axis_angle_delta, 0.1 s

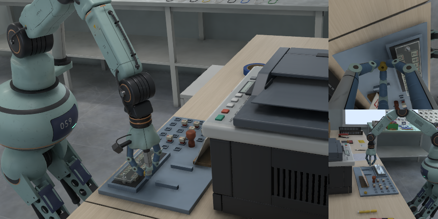R 492 -208 71, 0 0 -100, -65 76 0, 17, tips 0 -17 147, 13 8 147, -15 9 146. Base. Camera 1126 -1231 811, -44 80 -42, 89 44 -9

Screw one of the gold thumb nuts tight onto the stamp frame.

position: -4.4 -1.0 0.8; rotation: -0.15 0.87 0.47 0.8; gripper: 0.3; thumb: 0.0 0.8 -0.3; index: -1.0 -0.6 -0.5; middle: 0.9 -0.6 -0.4
base: 0.0 0.0 0.0
